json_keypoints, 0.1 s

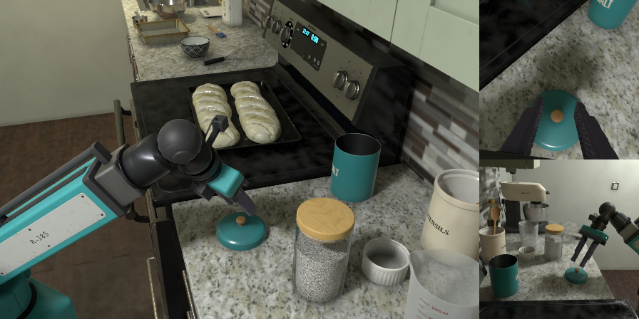R 389 -437 84, 55 -11 -83, -21 -98 0, 46. Camera -275 -816 685, 73 42 -54, 49 -87 -1
{"arm": {"points": [322.3, -423.4, 183.5, 395.3, -405.0, 84.5, 381.8, -469.4, 84.4]}}

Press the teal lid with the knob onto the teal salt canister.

{"arm": {"points": [323.6, -423.2, 167.3, 394.9, -408.0, 67.5, 382.1, -466.4, 67.3]}}
